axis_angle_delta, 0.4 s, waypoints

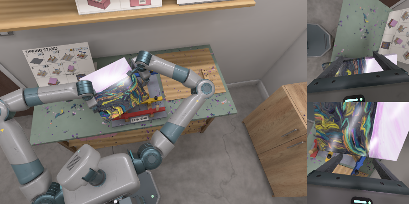R 558 -367 245, 32 4 -95, 93 18 32, 121. L 497 -44 245, 31 10 -95, 93 18 32, 120. Base. Camera -110 -169 1228, 42 -19 -89, -39 -92 1

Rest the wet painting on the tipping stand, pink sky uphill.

right position: -2.7 -6.4 -1.0; rotation: 0.12 -0.27 -0.95 11.8; gripper: 12.0
left position: 4.5 -7.3 -1.0; rotation: -0.15 -0.25 -0.96 12.6
base: 0.0 0.0 0.0
